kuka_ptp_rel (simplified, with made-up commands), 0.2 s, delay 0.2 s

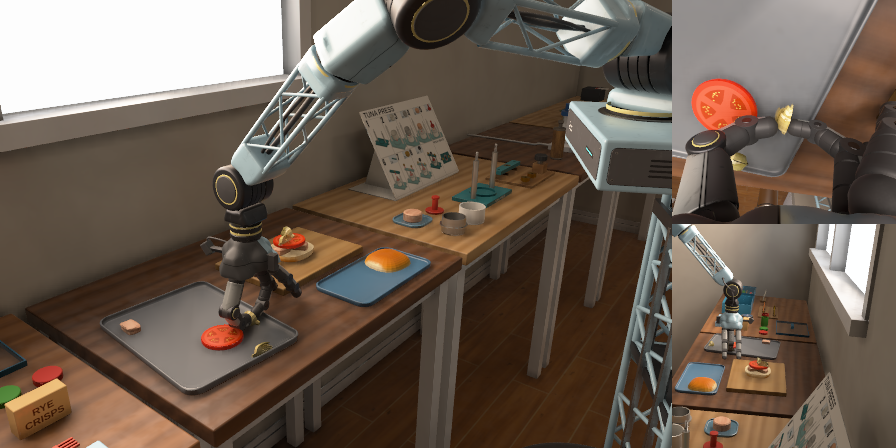R joints -42 75 -40 86 63 43 80, 758 204 14, 0 0 -100, -26 -97 0, 10, tips 0 -20 159, 30 122 159, 0 14 160, -30 121 160. Torso joints 733. Base. Camera 379 1153 606, 20 -91 -36, -98 -21 0

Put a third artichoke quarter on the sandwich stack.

PTP_REL {A1 -0.17, A2 -2.82, A3 -1.57, A4 2.22, A5 -1.13, A6 1.37, A7 -1.90}
GRIP(0.0)
SET_index({index_x 0.0, index_y -1.8, index_z 1.2})
SET_torso({t1 1.0})
